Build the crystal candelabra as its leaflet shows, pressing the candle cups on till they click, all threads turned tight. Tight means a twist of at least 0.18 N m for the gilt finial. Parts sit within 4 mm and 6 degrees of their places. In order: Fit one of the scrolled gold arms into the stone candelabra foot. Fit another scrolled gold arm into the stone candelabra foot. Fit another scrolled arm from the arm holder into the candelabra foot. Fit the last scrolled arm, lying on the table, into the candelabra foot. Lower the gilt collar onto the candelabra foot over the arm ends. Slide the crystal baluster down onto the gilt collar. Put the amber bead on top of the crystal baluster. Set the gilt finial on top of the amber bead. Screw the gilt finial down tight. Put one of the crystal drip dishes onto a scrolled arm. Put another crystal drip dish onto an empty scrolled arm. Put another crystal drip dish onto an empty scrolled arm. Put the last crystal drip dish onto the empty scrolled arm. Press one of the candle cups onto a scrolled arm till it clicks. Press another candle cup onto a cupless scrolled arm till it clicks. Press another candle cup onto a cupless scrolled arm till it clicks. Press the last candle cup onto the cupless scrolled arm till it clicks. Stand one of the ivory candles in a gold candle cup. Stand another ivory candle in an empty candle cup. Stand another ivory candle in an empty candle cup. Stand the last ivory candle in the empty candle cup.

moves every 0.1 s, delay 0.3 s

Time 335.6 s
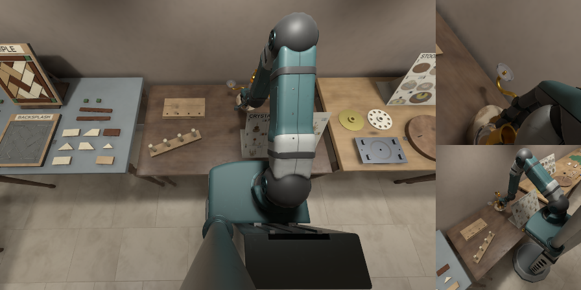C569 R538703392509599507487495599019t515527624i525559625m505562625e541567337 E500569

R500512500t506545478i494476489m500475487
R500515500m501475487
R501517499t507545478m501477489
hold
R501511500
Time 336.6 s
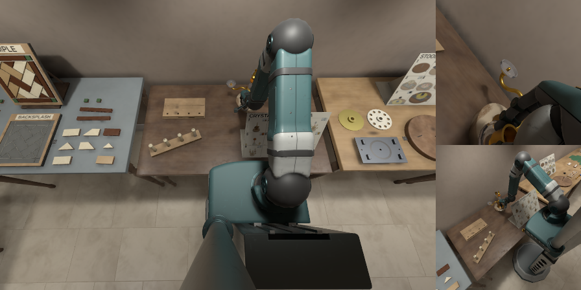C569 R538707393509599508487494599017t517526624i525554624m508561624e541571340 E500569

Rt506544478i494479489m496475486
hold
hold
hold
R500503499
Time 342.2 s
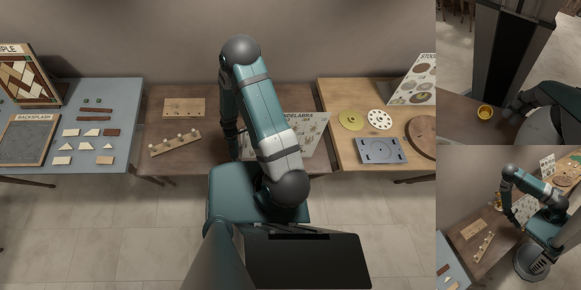C569 R530721320536593512483519403055t515512624i524582626m506582625e513578338 E500569

R509513486
R503507493499500500500
hold
R500500500500500500500
hold
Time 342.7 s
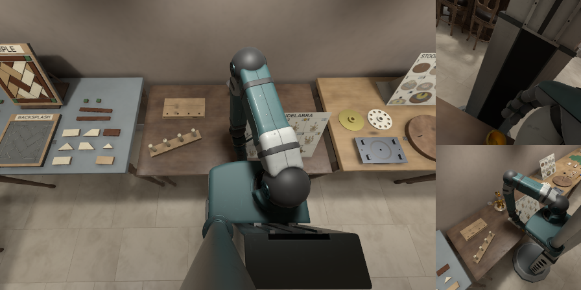C569 R537731308526597498492500400055t515512624i524582626m506582625e521592345 E500569

R500501500t500504500i500495500m500495500
R500506500
R500513500t500504500i500495500m500495500
R500516500t500504500i500494500m500495500
R500515500t500504500i500494500m500495500
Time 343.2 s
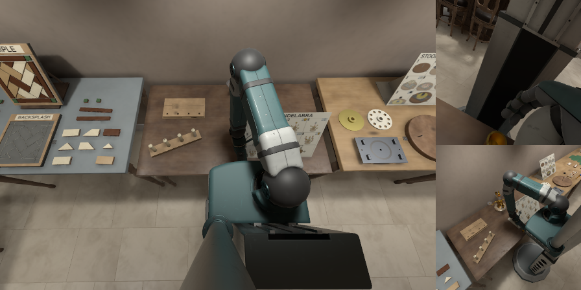C569 R537731308526597498492500400051t515513624i524580626m506579625e521593345 E500569

R500511500t500504500i500494500m500495500
R500506500t500504500i500494500m500495500
R500503500t500504500i500494500m500495500
Rt500504500i500494500m500495500
Rt500504500i500494500m500495500
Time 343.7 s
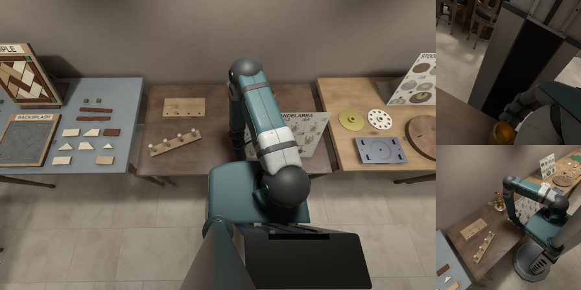C569 R537738308526597498492500400039t515518624i524572626m506572625e521601346 E500569

Rt500505500i500494500m500495500
Rt500505500i500494500m500495500
Rt499502500i500498500m500495500
Ri500497499m500499500
Rt501514497i498492498m500496498
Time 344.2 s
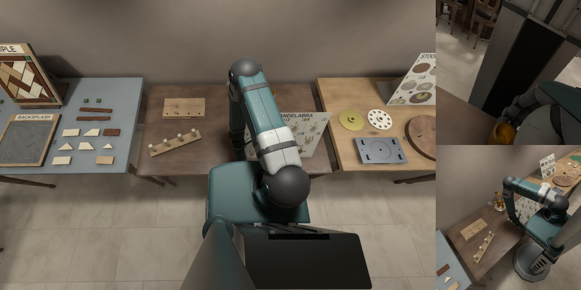C569 R537739308526597498492500400025t516524625i524563626m506565625e520601346 E500569

R500498501t502526492i498487495m500491495
R500496501t504534487i497483493m499486493
R500492500
R500490499t504533487i496482493m499485493
R500493499
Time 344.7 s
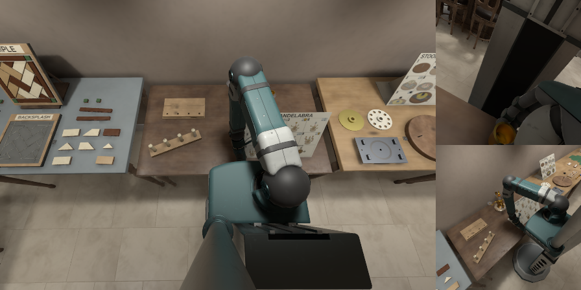C569 R537738308526597498492500400020t515526624i524561626m507562625e521601346 E500569

hold
hold
R495495506500499500500
R489490512501497499500
R483483520505500496500
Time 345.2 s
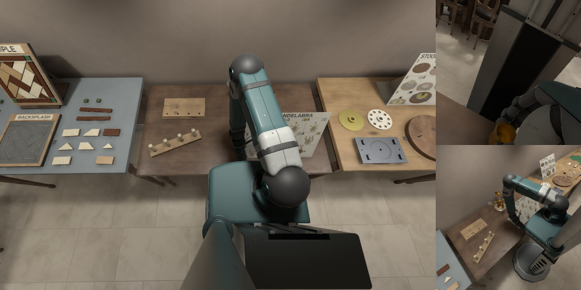C569 R537735308526597498492500400019t515527624i525561626m506563625e521598346 E500569

R480477527509505494500
R479474532514512492500
R480474533517518490500
R482476532518523491500
R483478531518525492500
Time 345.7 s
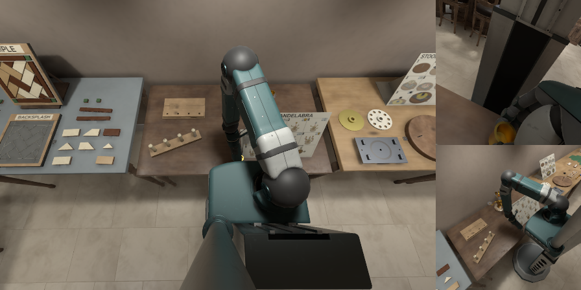C569 R530727318533594506490510401019t515527624i525561626m506563625e515589342 E500569

R485480531517526494500
R487481532516527495500
R489482532516528496500
R490483532515529497500
R490483533514529498500
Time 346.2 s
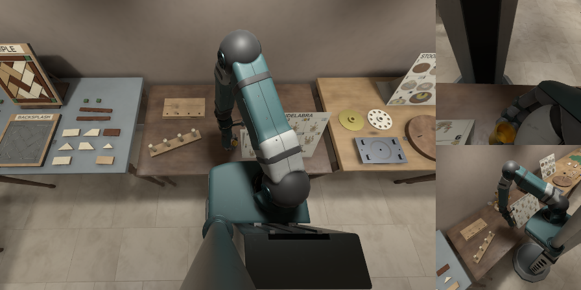C569 R522714336552584516454544423019t515527624i525561626m506563625e512574335 E500569

R491484533513529500500
R493485533513529501500
R494486534513529502500
R495487534512530503500
R496488534511530503500t505532488
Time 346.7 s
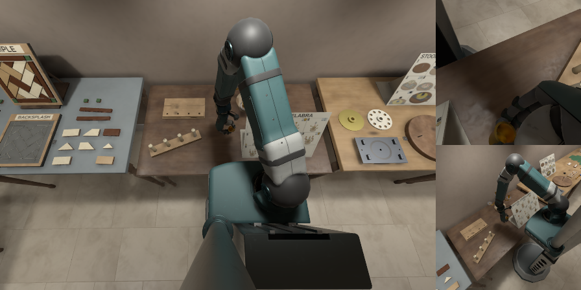C569 R517705353562578506426561470019t515527624i525561626m506563625e516566332 E500569

R498489535511529504500
R499490535511530505500
R500491534511530506500
R501492535511529507500
R503493535510529508500
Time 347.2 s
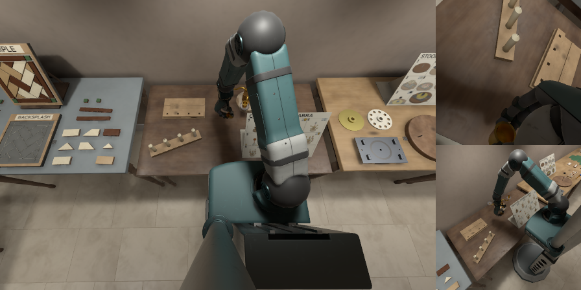C569 R515699371556582489422557527019t516527624i525561626m506562625e521562331 E500569

R504494535510529509500
R506496534510529510500
R507497534510528510500
R507499534510528511500
R508500534510528512500
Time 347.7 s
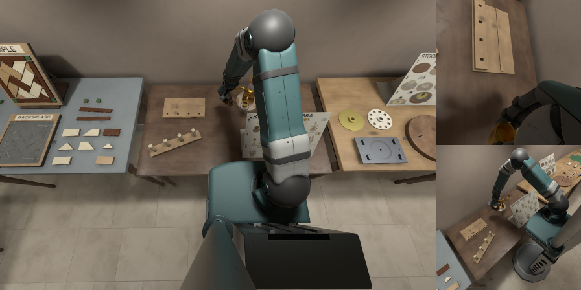C569 R515695390534592480444537574019t516527624i525561626m506562625e526563333 E500569

R509501533510527513500
R509502533510527514500
R510503536510527515500
R510505538510525515500
R509507540509520513500
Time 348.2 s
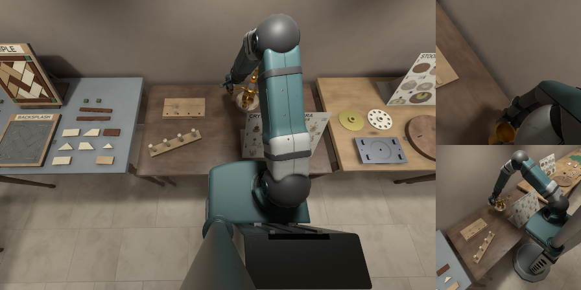C569 R518695408503599487484514598019t516527624i525561626m506562625e531567336 E500569

R507508540507515510500
R504508531504509506500
R501508519
R500505509
R500502503501500500500
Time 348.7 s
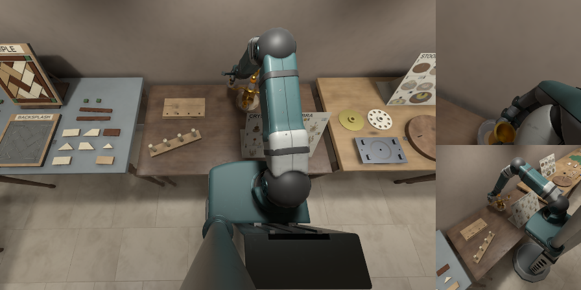C569 R521699429478598505520500598019t516527624i525561626m506562625e535578342 E500569

hold
hold
R499502500499497498500
R498504500498495496500
R499505501498496497500
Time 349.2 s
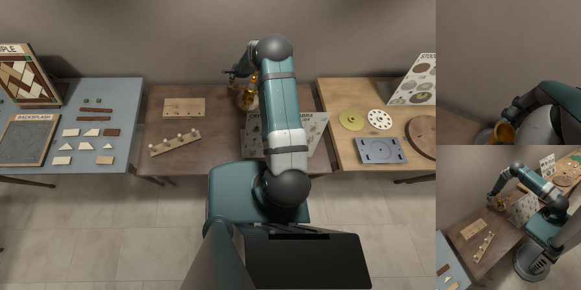C569 R521700433477597506521499598019t516527624i525561626m506562625e535583344 E500569

R500504501
R501503499
R500502500
R500502500
hold
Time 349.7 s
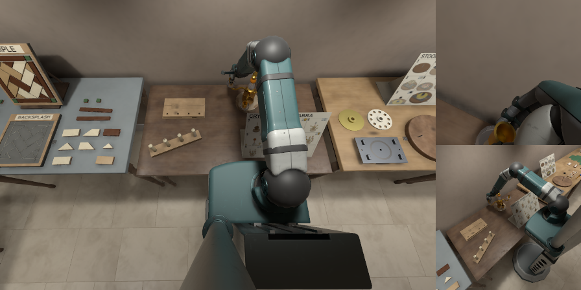C569 R521703433481598503517500599019t516527624i525561626m506562625e535585345 E500569

hold
hold
R500502500t506542480i495476489m499480490
R500504499501499499500t506544478i495475489m499479489
R500506499t506544477i494475488m499478489
R500508499
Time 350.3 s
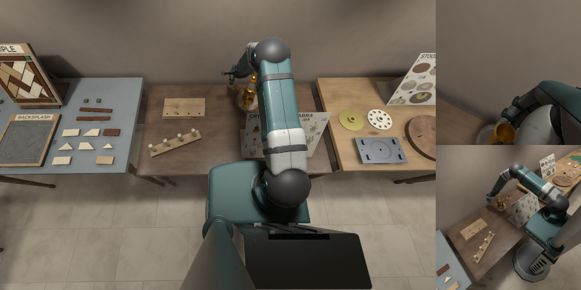C569 R521703433481598503517500599019t516527624i525561626m506562625e535585345 E500569

R500510500
R500513499
R500516499
R500519499499500500500t504542478i492478490
R500518499
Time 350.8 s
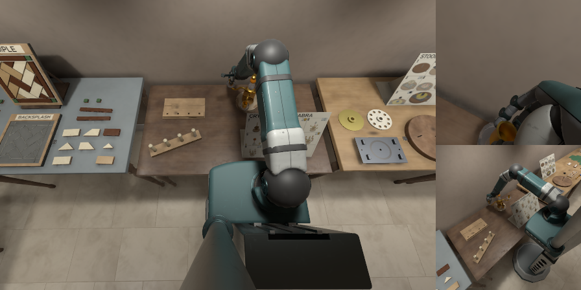C569 R521706434482598504515499599016t516529624i528559625m503562625e535588346 E500569

hold
R502512498i498474488
R502505497
R501500498
R501496498
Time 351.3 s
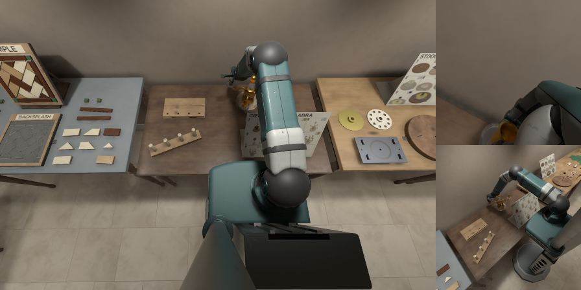C569 R521706435482598505515497599018t516528624i519562626m503561624e535589347 E500569

R501495498
R501497499
hold
hold
R499503500501498498500
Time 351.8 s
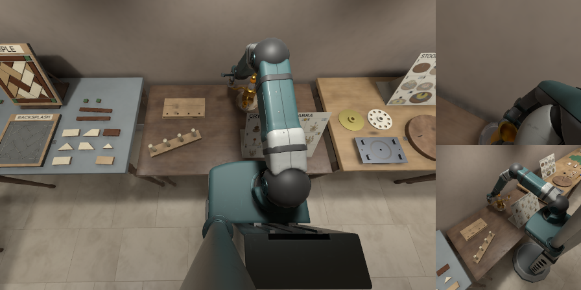C569 R521705433482598504515499599018t516528624i520562626m503562625e535586345 E500569

R499507499501496497500
R499511499501497498500
R500515499500499499500
R501518498
R501520498
R501520497
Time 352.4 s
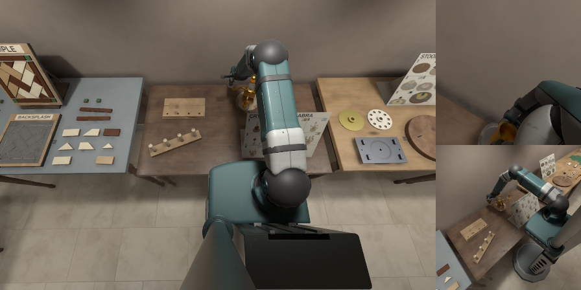C569 R521706434484599505511497599018t518528624i520562626m503561624e535588346 E500569

R501517497
R500511496
R500504496
R500499497
R500495498
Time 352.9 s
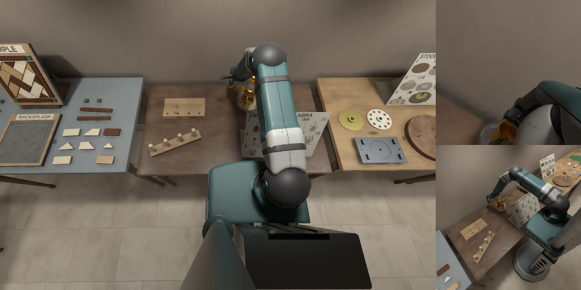C569 R521708435485599506511495599018t519528624i520562626m503561623e534590348 E500569

R500495498
hold
R500499500
hold
R500500500500500500500t502534486i500479491m502483491
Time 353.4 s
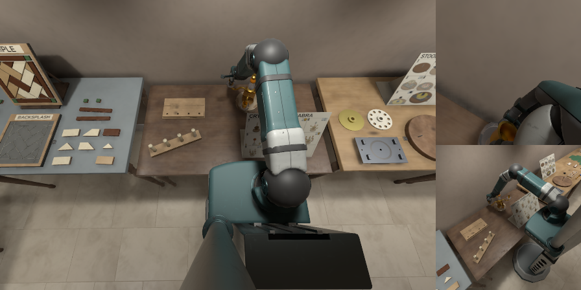C569 R521705433485599504511497599018t518528624i520562626m503561625e534587346 E500569

R500502500t500512497i500493498m501494498
R500504500t500499500i499501500m500501500
Rt499497500i499504500m500504501
R500500499t499496500i499505500m499506501
R500492499t498486500i499517499m500518500
R499483499t498488500i501518498m502520499
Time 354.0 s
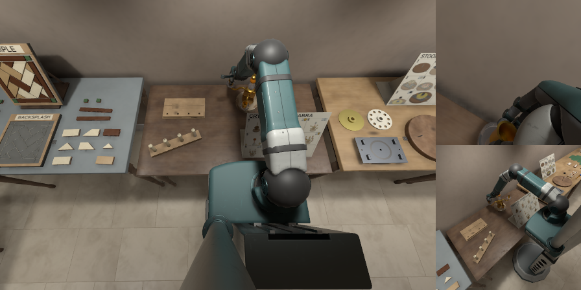C569 R521706433485599505511497599020t519527624i522563626m503561624e534588346 E500569

R496479495500499500500t498492500i502512499m503512500
R492479489i503502500m503502500
R486482479500498501500m502498501
R478485469499497501500t499501500
R472490461499496502500m501499500
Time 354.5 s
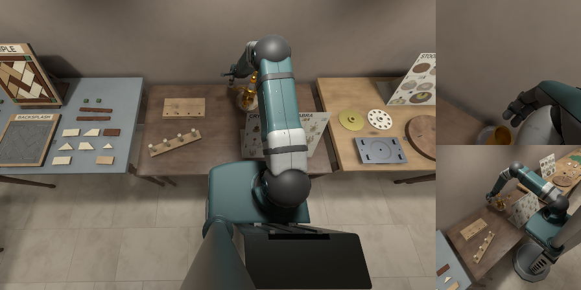C569 R520701432485599505510497599052t517514624i522581625m504581625e534583344 E500569

R469494458499496502500
R466500457499496503500
R466505457499496503500
R466511457499495503500
R466515457498495502500
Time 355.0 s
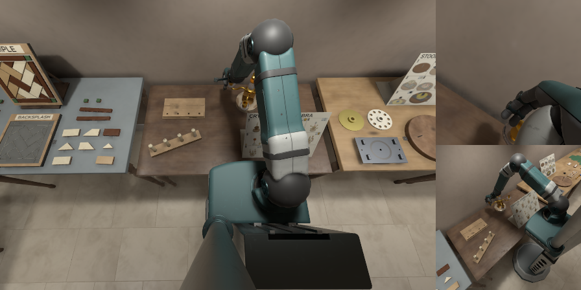C569 R510694418482598504506497600049t515515624i524579625m506579625e528569338 E500569

R467518458498494502500
R468519458499494502500
R468519458499493502500
R468519458499491501500
R467517457500490500500
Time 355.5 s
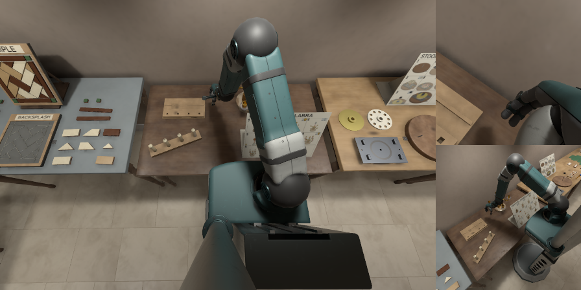C569 R492698395478597500497499600049t515515624i524579625m506579625e518567334 E500569

R467515457500489500500
R468512460500490500500
R472511464500491500500
R478509473500493500500
R485508482499495500500
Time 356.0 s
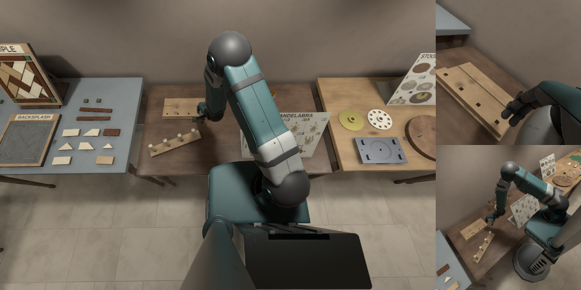C569 R474709370477597495479500598049t515515624i524579625m506579625e504572330 E500569

R492505491
hold
hold
hold
R500510500t500505500i500495500m500495500
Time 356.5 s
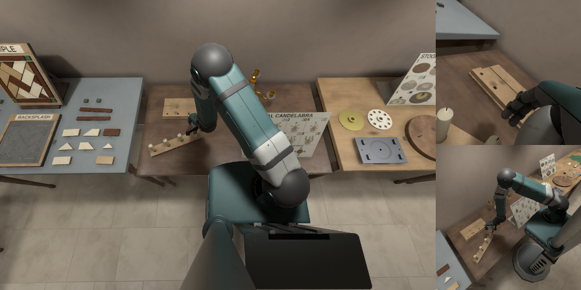C569 R465713358477597492468500595049t515515624i524579625m506579625e496576327 E500569

R500521500
R501525501i500495500
R501523500t500504500i500495500m500495500
R501517500i500495500m500495500
R500510500t500503500i500495500
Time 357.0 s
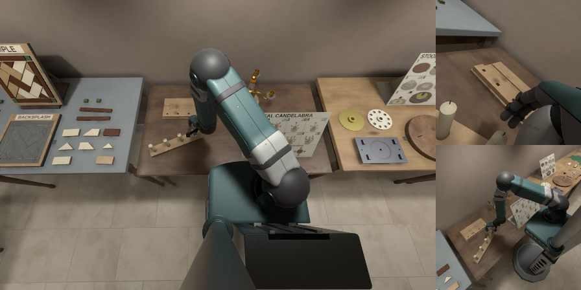C569 R464719358477597492468501595041t515519624i524575626m506575625e495580328 E500569

R500504500t500504500i500495500m500495500
Ri500495500m500495500
Rt500504500i500495500
Rt500504500i500494500m500495500
Rt499504500i500494500m500495500
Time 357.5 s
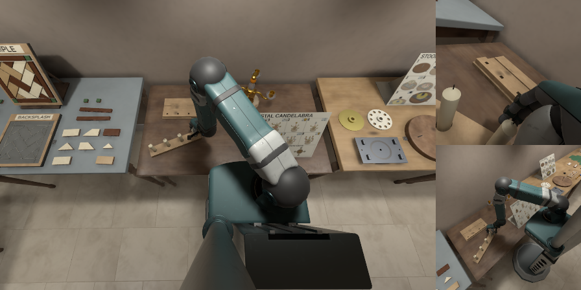C569 R464725358477597492468500595031t516522624i524569626m506569625e493587330 E500569

Rt499504500i500494500m500495500
Rt500504500i500494500m500495500
Rt500502500i500494500m500495500
R501498500t500503499i500498499m500499499
R501494500t501508498i499497498m500498498
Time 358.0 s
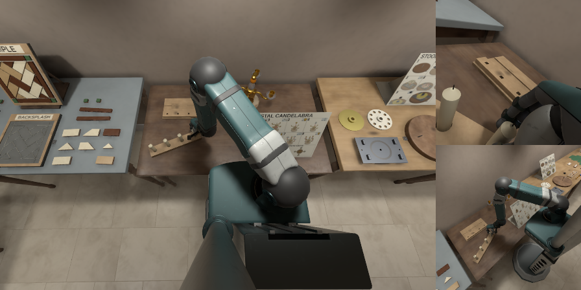C569 R464725358477597492468500595017t515528624i524560626m506561625e493587330 E500569

R500490500t501514496i499496497m500496497
R500486500t501514496i499495498
R500485500i499493498m500494498
R500487500
R500492500i498493498
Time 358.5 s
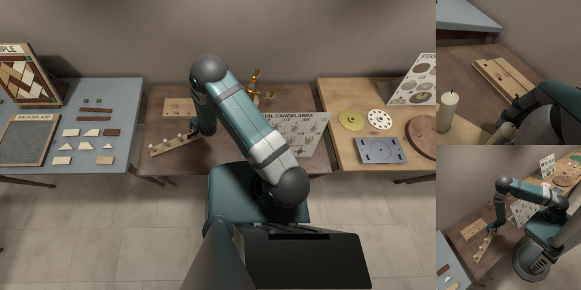C569 R464722358477597492468500595014t515529624i524558625m506560625e494585330 E500569

hold
hold
hold
R507497504500502500500
R516494509500504500500
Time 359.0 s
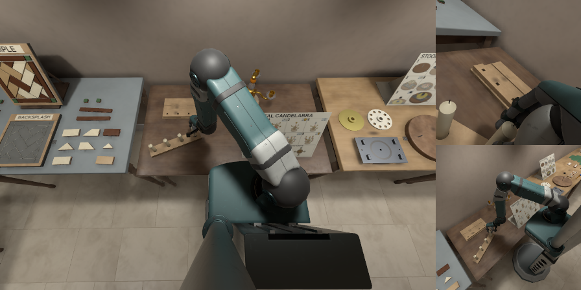C569 R464718358477597492468500595014t515530624i524558625m507560625e495580328 E500569

R525488516500507500500
R531483522500509500500
R533478529500510500500
R534476533500510499500
R533475535500509499500
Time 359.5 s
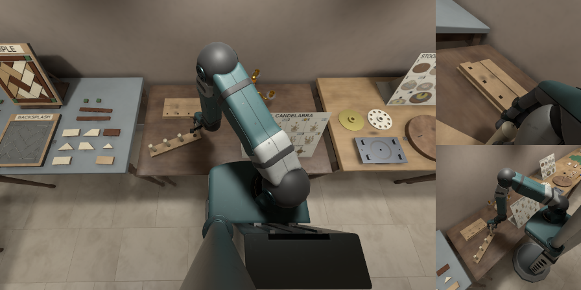C569 R472714363477597494476500597014t515530624i524558625m507560625e499577330 E500569

R533475537500509499500
R533475538500509499500
R532476538500509500500
R532477539500509500500
R533478539500508499500
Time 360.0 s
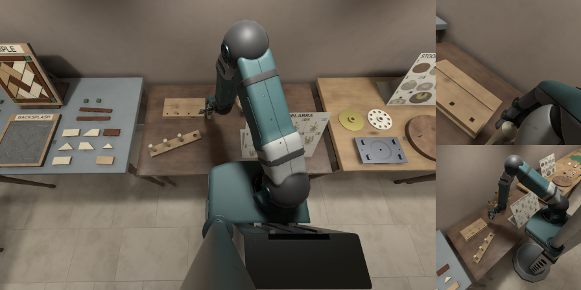C569 R489701381477597498493501600014t515530624i524558625m507560625e514567332 E500569

R534479538500508499500
R534480539501508500500t502512497
R535482539500508499500
R536484538500507499500
R537486538500507499500
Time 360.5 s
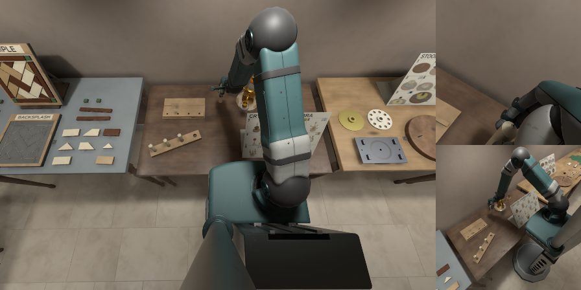C569 R506689401477597501509501600014t515530624i524558625m507560625e526561332 E500569

R538489538500507500500
R539491537500507500500
R541493536500507500500
R543495536501507499500
R544498535501507499500
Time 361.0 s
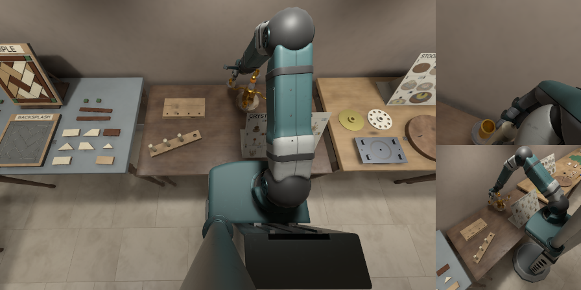C569 R525682422478597504523502597014t515530624i524558625m507560625e536563334 E500569

R544500533500507500500
R543501531500507500500
R541501528501506500500
R537502525501505499500
R527504519501503499500
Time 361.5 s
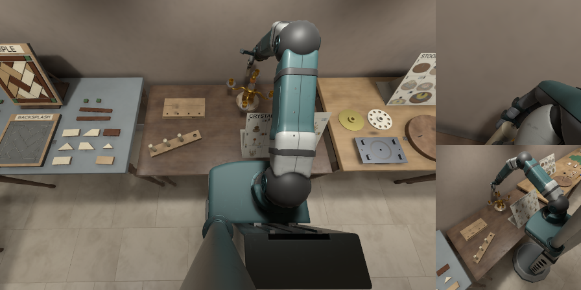C569 R547681440479598506535502594014t515530624i524558625m507560625e546573340 E500569

R517505513501502500500
R509503506
hold
hold
R500500500500500500500
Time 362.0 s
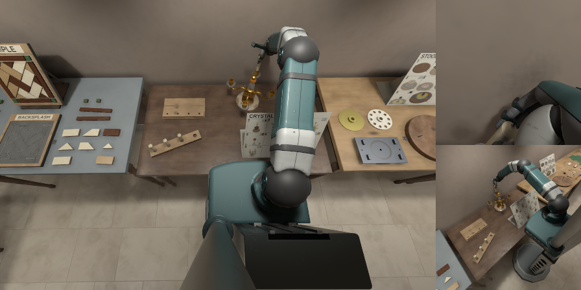C569 R562682451480598508541501591014t515530624i524558625m507560625e553585344 E500569

R500500500
hold
R500500501499500500500
R500502502
R501503502498501501500
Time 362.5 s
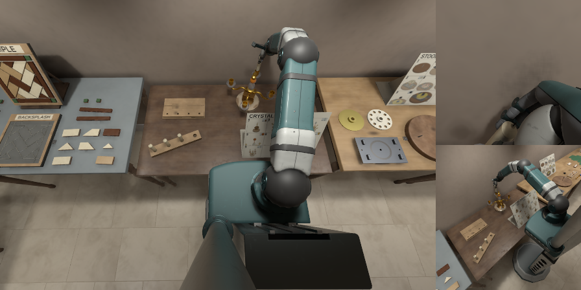C569 R562683451480598508541501591014t515530624i524558625m507560625e553585345 E500569

R501503501
R500504501
R500505501499500500500
R500508501
R501511500
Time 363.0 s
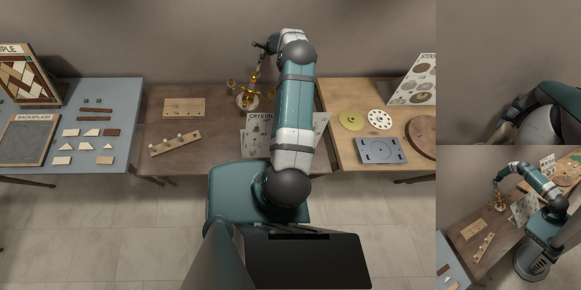C569 R562684452479598506542504591014t515530624i524558625m507560625e554588345 E500569

R500511499
R500509499
R500506500
hold
R500500500
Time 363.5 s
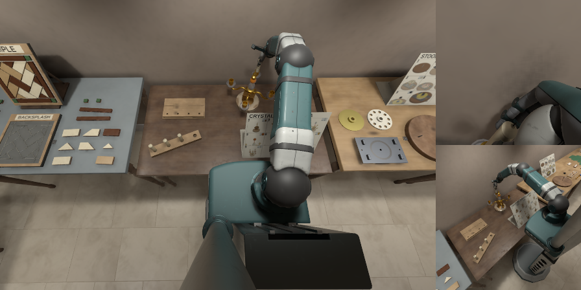C569 R562689452479598505542505591014t515530624i524558625m507560625e554592346 E500569

hold
Rt501509498i499495499m499495498
Rt500503499i500498499m500498499
Rt500499500i500501500m500501500
Rt500497500i500503500m500503500
Rt500495500i500505500m500505500
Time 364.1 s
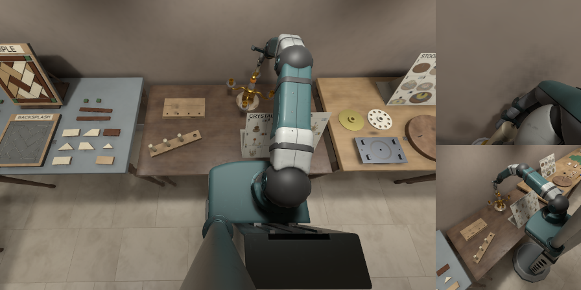C569 R562690452479598505542505591014t515530624i524558625m507560625e554593347 E500569

Rt500483500i500521499m500520500
Rt500486500i500519499m500517500
Rt500492500i500514500
Rm500503500
hold
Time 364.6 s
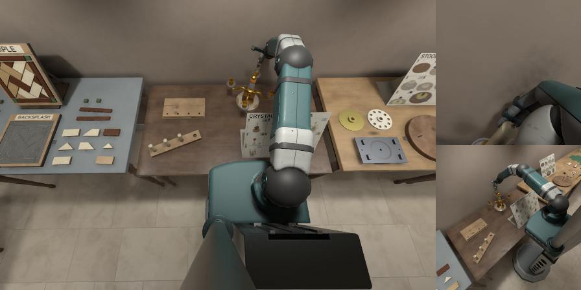C569 R562690452479598505542505591028t515523624i524565626m507567625e554593347 E500569

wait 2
R500498500
R500490500
R500481500
R500474499
R498469497
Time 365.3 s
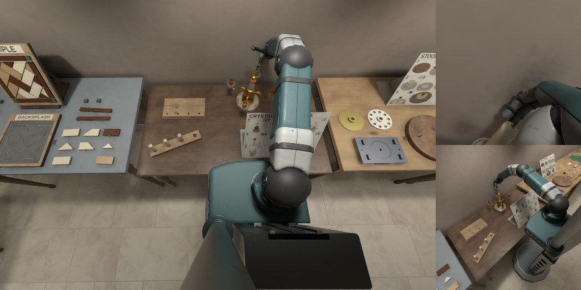C569 R562689452479598505542505591049t515515624i524579626m507579625e554592346 E500569

R492471491499499500500
R484475483500498500500
R474482474500496500500
R466488467499495500500
R461495464499494500500
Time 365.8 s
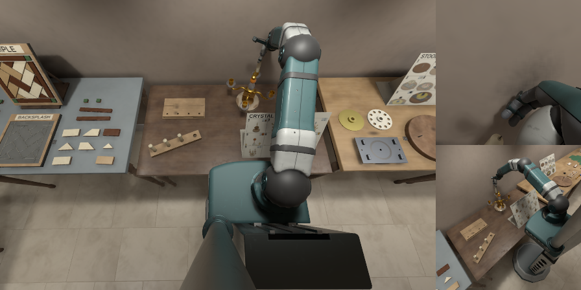C569 R561676450479598505542505591049t515515624i524579626m507579625e553582343 E500569

R458500463500494500500
R457505463500493500500
R457508463499493500500
R458511465499493500500
R457514465499492500500
